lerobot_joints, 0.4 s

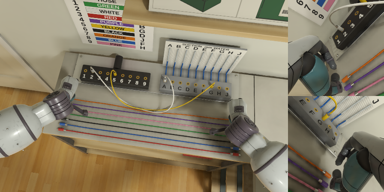R joints 134 57 -103 105 51 -72 49, 823 -352 59, 1 -34 -94, 100 2 1, 3, tips 24 41 133, 27 75 135, 9 54 92. L joints 144 60 -116 106 55 -68 51, 806 395 61, -2 34 -94, -100 -3 1, 3, tips 24 -42 133, 27 -75 136, 8 -54 93. Torso joints 289. Base. Camera 478 -9 1094, 34 6 -94, 16 -99 -1
{"right_j1.pos": 133.8, "right_j2.pos": 57.5, "right_j3.pos": -103.2, "right_j4.pos": 105.5, "right_j5.pos": 51.2, "right_j6.pos": -71.7, "right_j7.pos": 49.1, "right_grip.pos": 3, "right_thumb_x.pos": 23.7, "right_thumb_y.pos": 41.1, "right_thumb_z.pos": 133.1, "right_index_x.pos": 26.8, "right_index_y.pos": 75.2, "right_index_z.pos": 135.2, "right_middle_x.pos": 8.8, "right_middle_y.pos": 54.5, "right_middle_z.pos": 92.4, "left_j1.pos": 144.1, "left_j2.pos": 59.8, "left_j3.pos": -116.0, "left_j4.pos": 106.2, "left_j5.pos": 54.5, "left_j6.pos": -67.9, "left_j7.pos": 51.4, "left_grip.pos": 2, "left_thumb_x.pos": 24.3, "left_thumb_y.pos": -41.6, "left_thumb_z.pos": 133.2, "left_index_x.pos": 26.5, "left_index_y.pos": -75.3, "left_index_z.pos": 135.5, "left_middle_x.pos": 8.5, "left_middle_y.pos": -54.3, "left_middle_z.pos": 92.8, "t1.pos": 289.2, "forward.pos": 0.0, "left.pos": 0.0, "turn_left.pos": 0.0}

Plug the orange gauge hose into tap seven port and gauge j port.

{"right_j1.pos": 130.8, "right_j2.pos": 56.6, "right_j3.pos": -104.3, "right_j4.pos": 105.7, "right_j5.pos": 46.3, "right_j6.pos": -70.5, "right_j7.pos": 51.3, "right_grip.pos": 3, "right_thumb_x.pos": 23.9, "right_thumb_y.pos": 41.7, "right_thumb_z.pos": 133.4, "right_index_x.pos": 26.8, "right_index_y.pos": 75.1, "right_index_z.pos": 135.2, "right_middle_x.pos": 8.8, "right_middle_y.pos": 54.5, "right_middle_z.pos": 92.5, "left_j1.pos": 141.7, "left_j2.pos": 58.4, "left_j3.pos": -118.1, "left_j4.pos": 106.9, "left_j5.pos": 49.4, "left_j6.pos": -67.7, "left_j7.pos": 56.5, "left_grip.pos": 3, "left_thumb_x.pos": 24.4, "left_thumb_y.pos": -41.0, "left_thumb_z.pos": 132.8, "left_index_x.pos": 26.5, "left_index_y.pos": -75.1, "left_index_z.pos": 135.5, "left_middle_x.pos": 8.4, "left_middle_y.pos": -54.5, "left_middle_z.pos": 93.0, "t1.pos": 289.7, "forward.pos": 0.0, "left.pos": 0.0, "turn_left.pos": 0.0}
